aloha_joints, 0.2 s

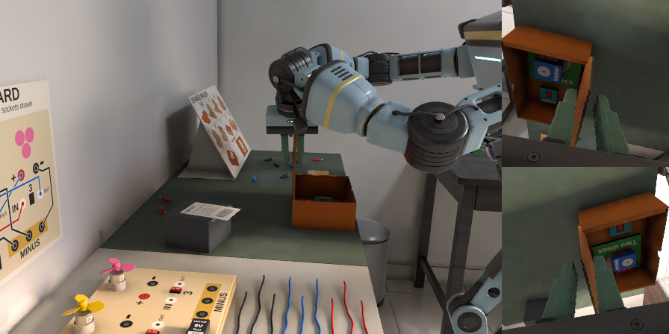R joints 100 28 -73 70 94 -87 -50, 596 -141 969, -6 34 -94, -100 0 6, 20. L joints 86 23 -46 73 74 -101 -50, 591 149 970, -4 -35 -93, 100 0 -4, 20. Torso joints 449. Base. Camera 555 1207 1232, 12 -96 -26, -99 -13 1
[1.496, 0.406, -0.798, 1.277, 1.292, -1.761, -0.881, 0.18, 1.750, 0.494, -1.281, 1.223, 1.645, -1.511, -0.866, 0.18, 0.449, 0.000, 0.000, 0.000]

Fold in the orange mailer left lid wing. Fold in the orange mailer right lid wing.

[1.492, 0.402, -0.799, 1.272, 1.289, -1.754, -0.884, 0.00, 1.744, 0.491, -1.282, 1.218, 1.641, -1.506, -0.870, 0.00, 0.449, 0.000, 0.000, 0.000]
